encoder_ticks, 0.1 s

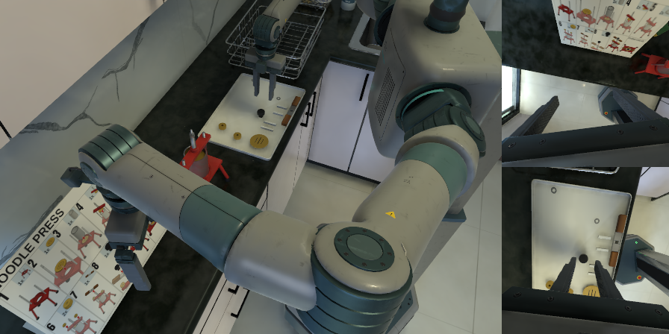R joints 70 71 -94 131 -110 77 -7, 411 -358 962, 0 0 -100, -94 35 0, 44. L joints 125 55 -122 96 -71 86 -146, 599 411 1231, 0 0 -100, 0 -100 0, 128. Torso joints 850. Camera 397 749 1891, 3 -64 -77, -100 -6 0
2846,2857,980,3541,792,2927,1973,44,3466,2677,665,3136,1235,3028,391,128,850

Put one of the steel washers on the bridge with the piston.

2791,2943,956,3528,746,2851,1897,44,3465,2676,664,3135,1235,3028,391,128,850
